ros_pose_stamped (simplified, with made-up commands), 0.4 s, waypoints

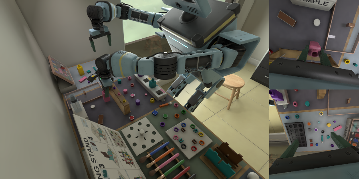R 549 -298 234, 0 0 -100, 97 25 0, 110. L 638 -29 74, 15 0 -99, 2 -100 0, 35. Base. Camera 728 602 666, -30 -67 -68, -90 43 -3
right_pose: {position: {x: 0.5488, y: -0.2976, z: 0.2343}, orientation: {x: -0.613, y: -0.790, z: 0.000, w: 0.003}}
right_gripper: {position: 0.1100}
left_pose: {position: {x: 0.6384, y: -0.0292, z: 0.0741}, orientation: {x: 0.997, y: 0.010, z: 0.078, w: 0.001}}
left_gripper: {position: 0.0351}
base: {forward: 0.0000, left: 0.0000, turn_left: 0.000}

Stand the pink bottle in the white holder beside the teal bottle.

right_pose: {position: {x: 0.5485, y: -0.2976, z: 0.2345}, orientation: {x: -0.614, y: -0.790, z: -0.001, w: 0.004}}
left_pose: {position: {x: 0.6196, y: -0.0221, z: 0.1973}, orientation: {x: 0.995, y: 0.065, z: 0.075, w: -0.003}}
left_gripper: {position: 0.0293}
